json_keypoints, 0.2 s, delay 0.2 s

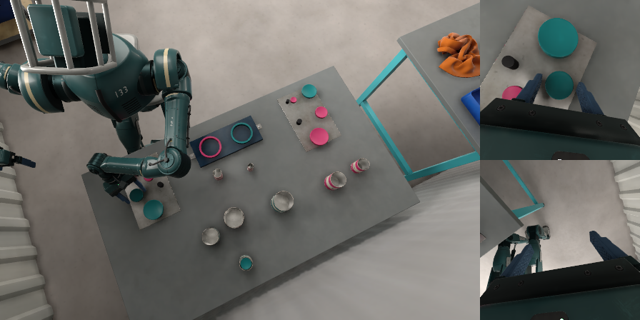R 281 -399 168, 0 0 -100, 0 -100 0, 110. L 405 -9 37, 44 30 -85, 56 -83 0, 67. Base. Camera 590 399 1146, -25 3 -97, 9 100 0
{"right": {"points": [281.0, -399.3, 288.0, 281.0, -334.3, 168.0, 281.0, -464.3, 167.9]}, "left": {"points": [352.5, -44.7, 138.6, 430.0, -44.7, 37.1, 380.7, 27.6, 37.1]}, "base": [0.0, 0.0, 0.000]}

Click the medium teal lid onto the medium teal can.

{"left": {"points": [352.3, -44.7, 139.0, 418.1, -27.8, 37.4, 392.1, 10.4, 37.4]}}
